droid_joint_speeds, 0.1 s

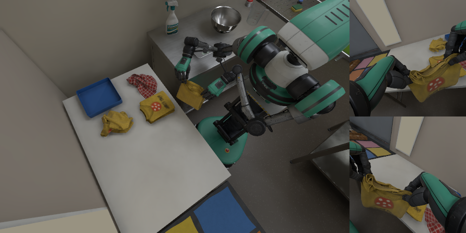R joints -7 39 32 125 79 -82 -3, 389 -312 1084, 8 38 -92, 93 31 21, 0, tips 16 36 125, 22 51 126, 4 52 126, -13 47 122, -28 49 110. L joints 43 -12 -72 109 -16 -115 89, 346 -180 1079, 29 -25 -92, -93 -31 -21, 0, tips 15 -36 126, 23 -51 126, 4 -48 125, -12 -47 122, -28 -49 109. Torso joints 346. Base. Camera 824 167 1916, -27 -34 -90, -84 55 5

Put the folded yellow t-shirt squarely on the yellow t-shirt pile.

[-0.01, -0.01, 0.01, 0.00, 0.01, 0.00, -0.01, 1.00, 0.000, 0.000, 0.000, 0.000, 0.000, 0.000, 0.000, 0.000, 0.000, 0.000, 0.000, 0.000, 0.000, 0.000, 0.000, 0.00, -0.01, -0.01, 0.00, 0.00, 0.00, 0.00, 1.00, 0.000, 0.000, 0.000, 0.000, 0.000, 0.000, 0.000, 0.000, 0.000, 0.000, 0.000, 0.000, 0.000, 0.000, 0.000, 0.000, 0.103, 0.008, -0.16]
